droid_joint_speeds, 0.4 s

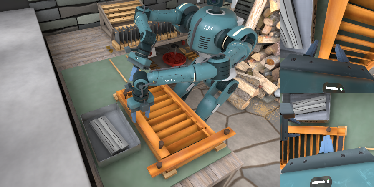R joints 101 5 -95 77 -104 73 -120, 568 67 973, 48 13 -87, 26 -96 0, 0. L joints 98 27 -110 55 105 -81 -64, 610 242 883, 0 1 -100, -100 -1 0, 56. Torso joints 323. Base. Camera 883 771 1544, -34 -67 -66, -89 46 0

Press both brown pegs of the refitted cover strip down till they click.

[-0.09, -0.08, -0.03, -0.25, -0.02, -0.10, -0.15, 1.00, 0.23, 0.10, -0.05, -0.01, 0.14, -0.14, 0.34, 0.85, -0.002, 0.000, 0.000, 0.000]
